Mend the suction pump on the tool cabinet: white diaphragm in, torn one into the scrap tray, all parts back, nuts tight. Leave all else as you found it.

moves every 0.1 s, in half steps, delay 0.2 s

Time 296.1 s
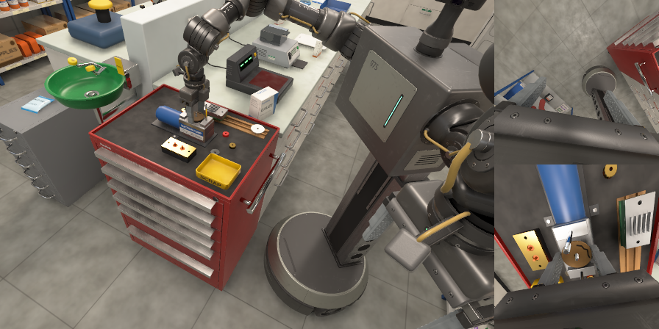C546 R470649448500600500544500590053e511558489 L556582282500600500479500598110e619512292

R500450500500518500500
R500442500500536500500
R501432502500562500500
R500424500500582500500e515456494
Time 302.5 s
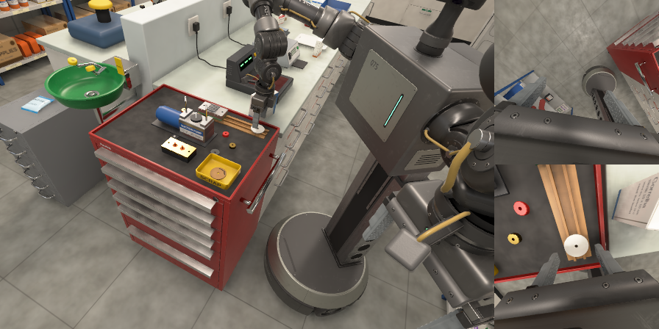C546 R528659461500600500541500591067e516561512 L556582282500600500479500598110e619512292

hold
R500500500
hold
R500502500
R501514497
R501526497
R499532498e493520493
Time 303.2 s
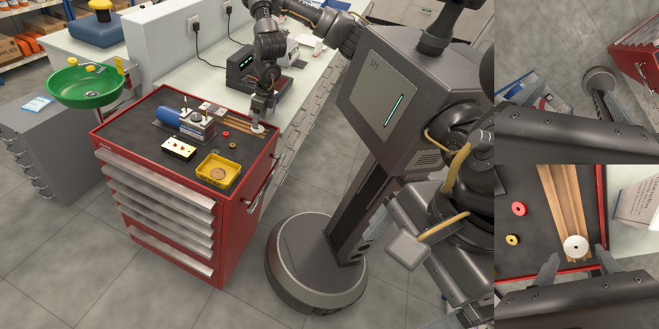C546 R528660461500600500541500591067e515562512 L556582282500600500479500598110e619512292

R498530501
R500526500
R502522499
R502514499
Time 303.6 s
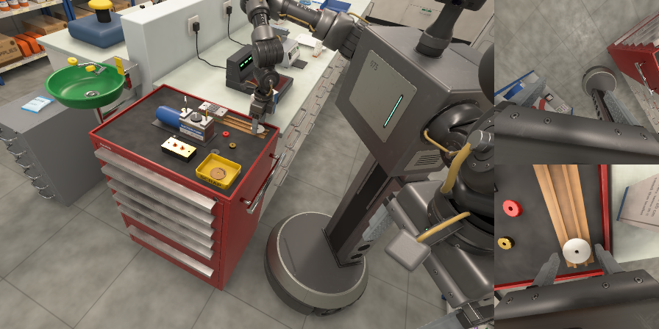C546 R528666460500600500541500591067e514566510 L556582282500600500479500598110e619512292

hold
hold
R500498500500500500483
hold
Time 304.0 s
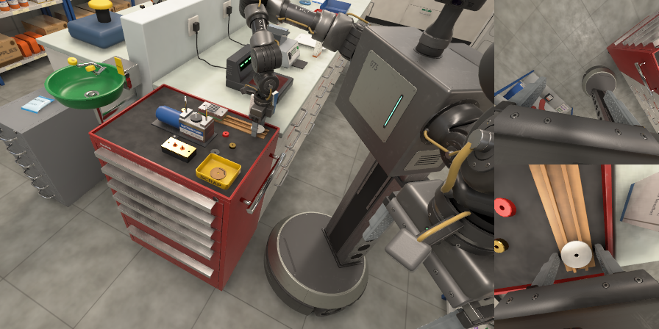C546 R528669460500600500541500591067e514568510 L556582282500600500479500598110e619512292

hold
hold
hold
hold
R500500500500500500496
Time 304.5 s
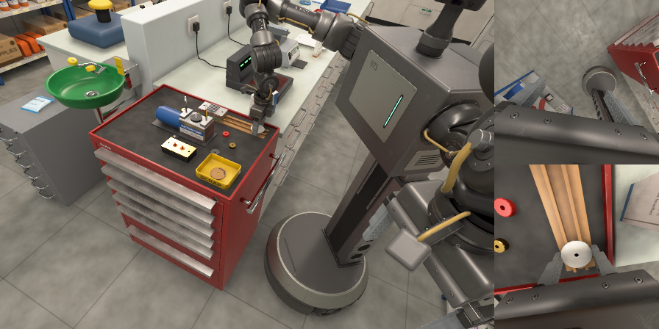C546 R528669460500600500541500591053e514568510 L556582282500600500479500598110e619512292

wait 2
R500490500
R498480501
R496470501
R494464499
R486458497
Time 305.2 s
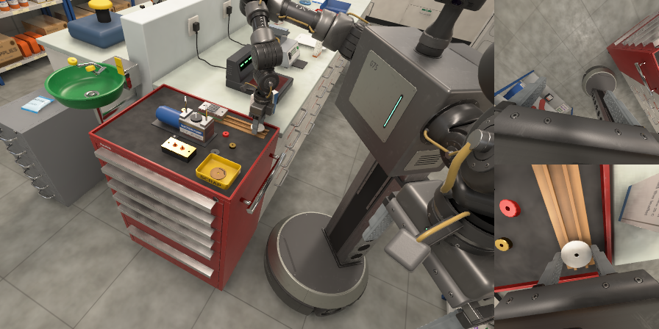C546 R528666460500600500541500591053e514566510 L556582282500600500479500598110e619512292

R477454494
R463450492
R452448490e513460501
R440446488e512460499
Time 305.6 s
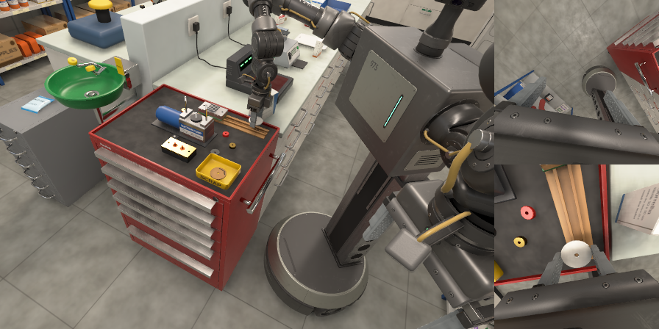C546 R524657459500600500541500591053e516560512 L556582282500600500479500598110e619512292

R435448487e510464493
R431448485500502500500e508468490
R431448485e507470485
R431446485e505472479
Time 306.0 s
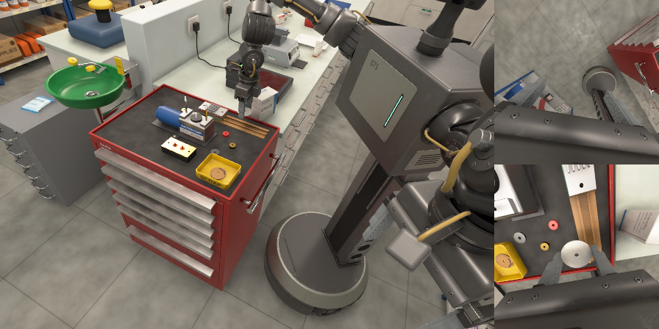C546 R510645456500600500542500591053e519550511 L556582282500600500479500598110e619512292

R432448486e505472475
R432448486
R432448486500502500500
R432448486
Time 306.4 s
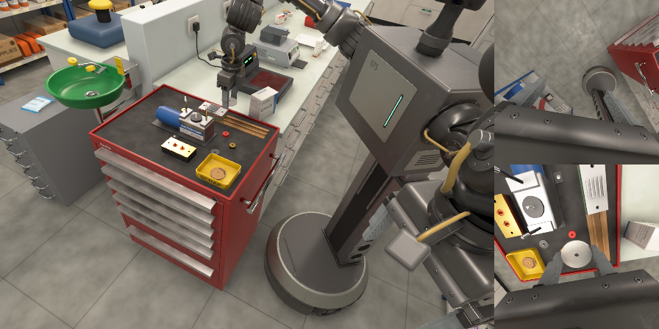C546 R495633453500600500542500591053e520544506 L556582282500600500479500598110e619512292

R432448486
R431448485
R435456484
R442476487501502502500
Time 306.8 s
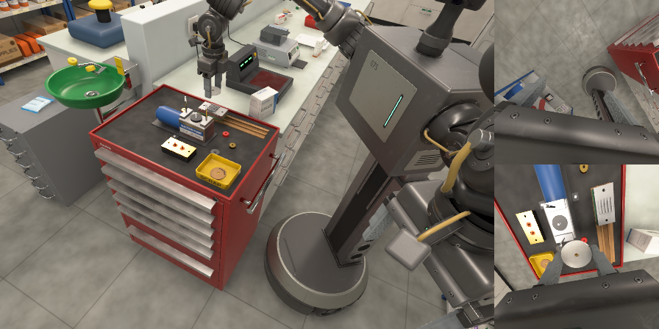C546 R481623450501600500543500590053e520540497 L556582282500600500479500598110e619512292

R452500490
R468534496
R482560498
R491578501e481540501
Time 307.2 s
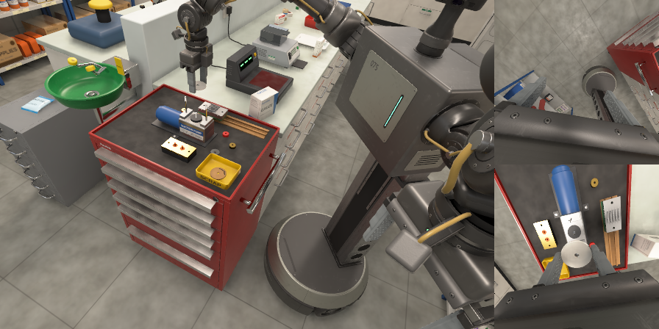C546 R472620448500600500544500590053e518540489 L556582282500600500479500598110e619512292

R498578501
R502566499
R502550499498502501500
R500538500
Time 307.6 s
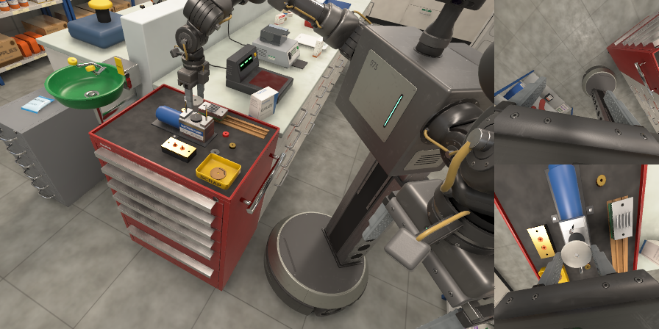C546 R470637448500600500544499590053e514550488 L556582282500600500479500598110e619512292

R500532500
R500516500
hold
hold
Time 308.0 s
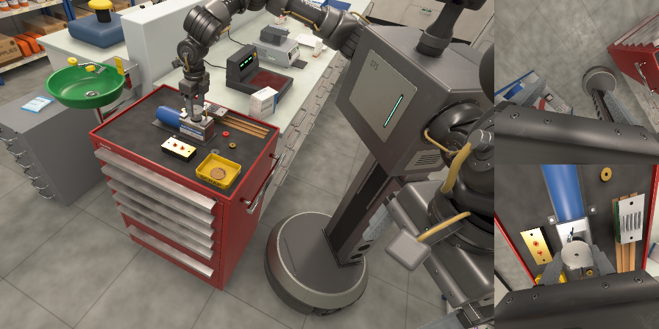C546 R470644448500600500544500590053e513554489 L556582282500600500479500598110e619512292

hold
R501500502
R501504502
R501508502
R502510499
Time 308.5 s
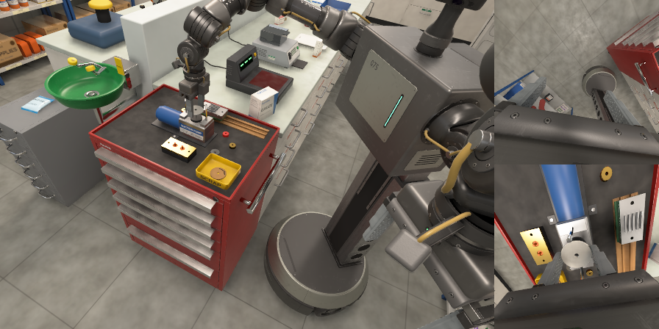C546 R470644448500600500544500590053e513554489 L556582282500600500479500598110e619512292

R502508499
R500508500
R500510500
R500510500
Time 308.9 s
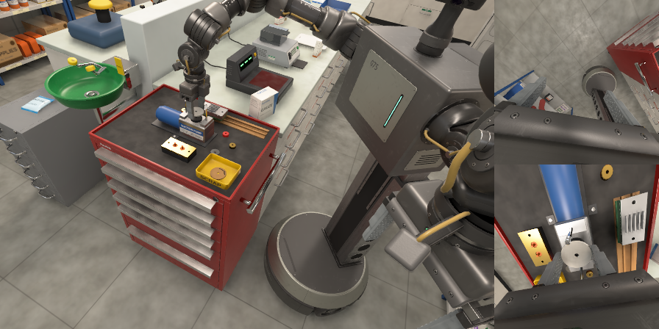C546 R471646448500600500544500590053e512555489 L556582282500600500479500598110e619512292

R500510500
R500510500
R501510502
R501510502
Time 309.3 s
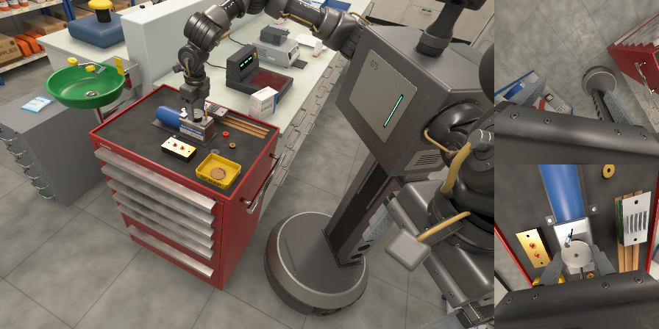C546 R470648448500600500544500590053e512556489 L556582282500600500479500598110e619512292

R500510500
R500510500
R500510500
hold
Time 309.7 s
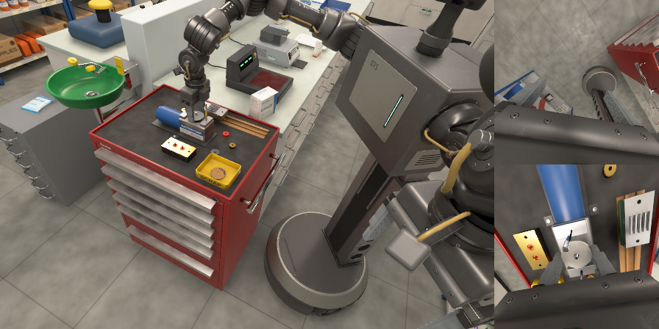C546 R470650448500600500544500590053e511558489 L556582282500600500479500598110e619512292

R500504500
hold
hold
hold
R500502500500500500515
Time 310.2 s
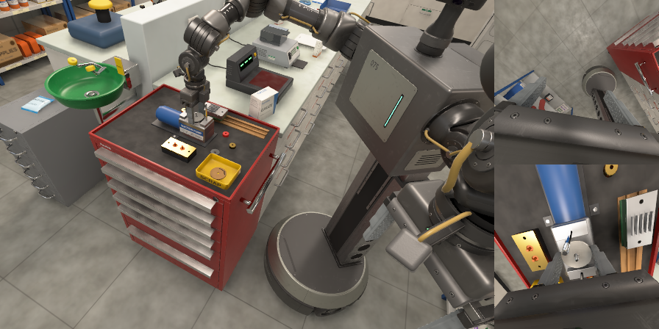C546 R470651448500600500544500590053e511559489 L556582282500600500479500598110e619512292

hold
hold
hold
R500490500
R500474500
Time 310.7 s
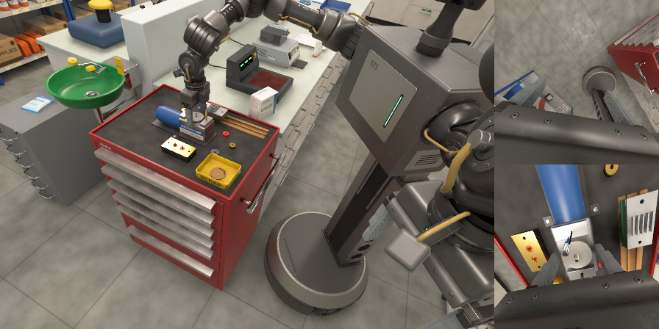C546 R470651448500600500544500590068e511559489 L556582282500600500479500598110e619512292

R505460494500508500500
R516456484500522500500
R530470467500538500500
R546492446500550500500
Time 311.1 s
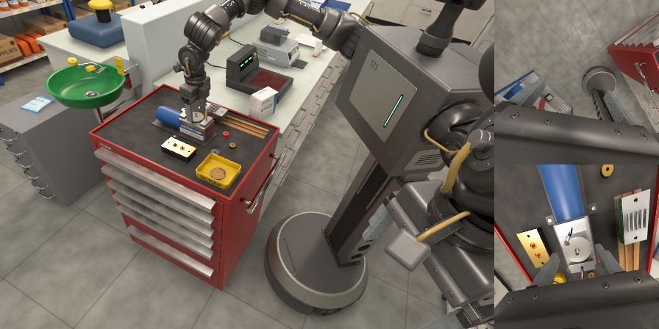C546 R471646447500600500548500588068e512556489 L556582282500600500479500598110e619512292

R556514434502558499500e495512472
R559526427500562500500e492520464
R555536435500560500481e490530465
R547544445499556498500
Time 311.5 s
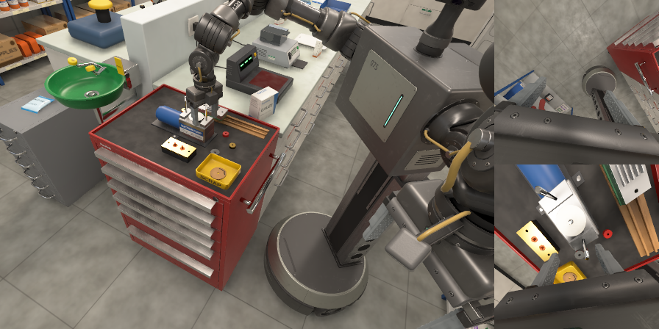C546 R482646434500600500580500560068e511557484 L556582282500600500479500598110e619512292

R531548464499548498500
R515548483500540500500
R505544494500530500500
R502538499500520500500
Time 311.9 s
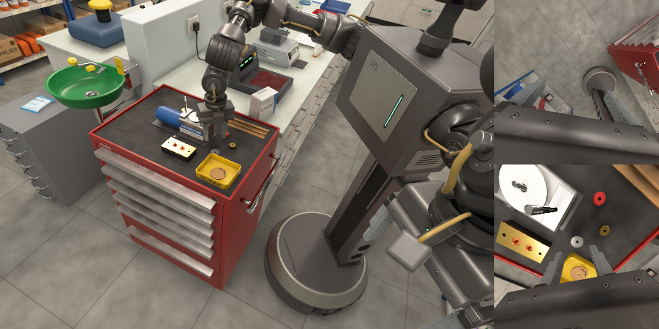C546 R489654426500600500595500531049e510563480 L556582282500600500479500598110e619512292

R501526502500512500500
hold
hold
hold
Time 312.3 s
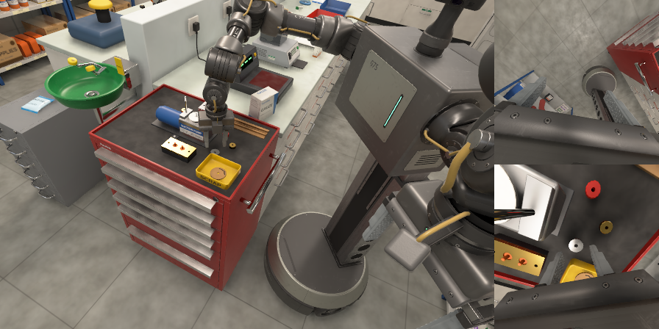C546 R490661426500600501598500518049e509570479 L556582282500600500479500598110e619512292

hold
hold
R498500501
hold
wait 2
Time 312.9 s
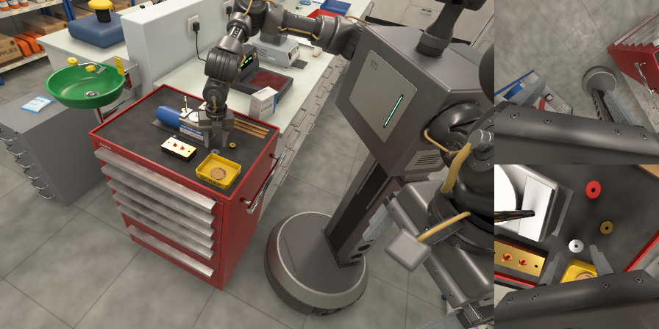C546 R489661426500600500598500518049e509570479 L556582282500600500479500598110e619512292

R500514500
R497528499
R497534499
R500530500
R502526499
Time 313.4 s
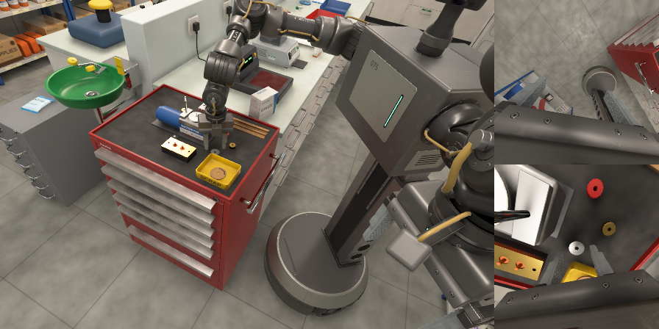C546 R489665426500600501598500518049e508572478 L556582282500600500479500598110e619512292

R502522499
R500512500
hold
hold
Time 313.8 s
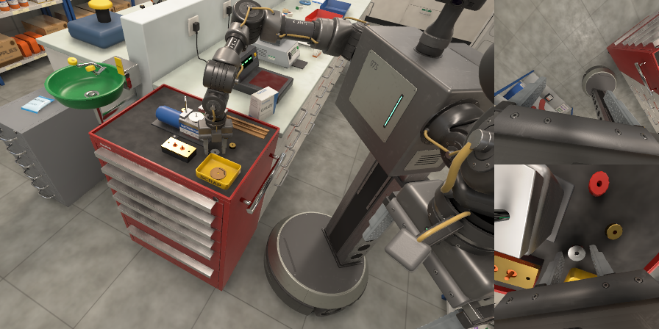C546 R489670426500600501598500519049e508576477 L556582282500600500479500598110e619512292

R500500500498500501460
R500500500498500501460
R501500502500500500460
R501500502500500500463
R500500500
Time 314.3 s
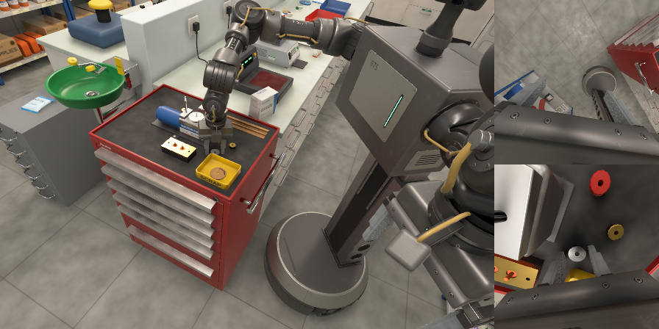C546 R489670426500600500598500519031e508576478 L556582282500600500479500598110e619512292

hold
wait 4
R500490500
R500480500
R500470500500496500500
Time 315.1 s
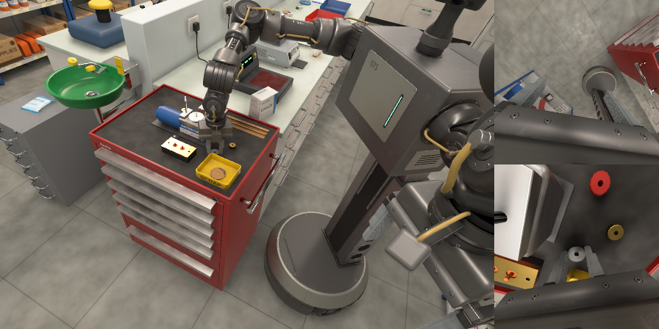C546 R489670426500600500598500519031e508576478 L556582282500600500479500598110e619512292

R501462502500492500500e504464502
R501452502502486499500e504462499
R500444500502482499500e506458505
R500438500500478500500e508454504
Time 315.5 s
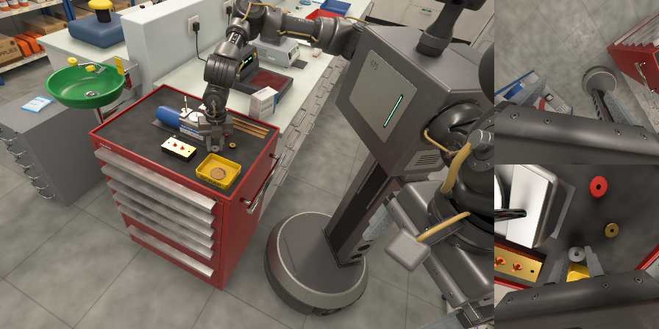C546 R489665426500600500598500521031e508572479 L556582282500600500479500598110e619512292

R498428501500474500500e514434503
R493418507499470498500e519422504
R487416516500468500500e521426510
R472416534500466500500e521436520
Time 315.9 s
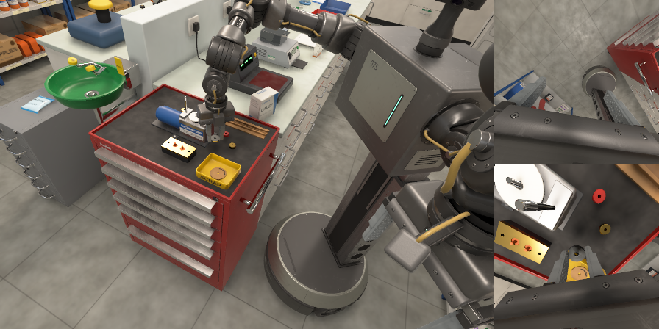C546 R489650426500600500592500539031e511557479 L556582282500600500479500598110e619512292

R461420549502464499500
R454424556500462500500
R452430557500462500500
R456448555500468500500
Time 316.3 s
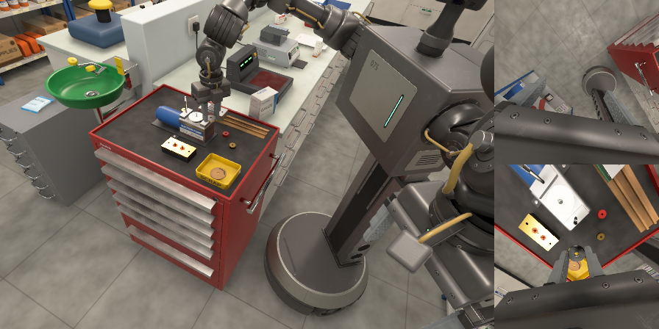C546 R484635432500600500582500558031e515548483 L557582282500600500479500598110e619512292

R458468551500472500500
R465504541500474500500
R473534531500476500500
R483556521501478502500
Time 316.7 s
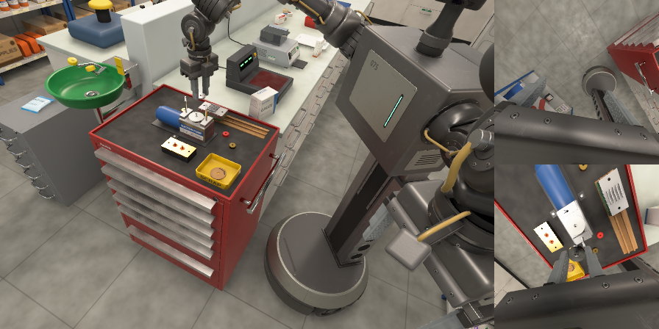C546 R474623443500600500566500575031e518541487 L556582282500600500479500598110e619512292

R491562511501478502500
R496556505500480500500
R500546500500484500500
R500536500500490500500
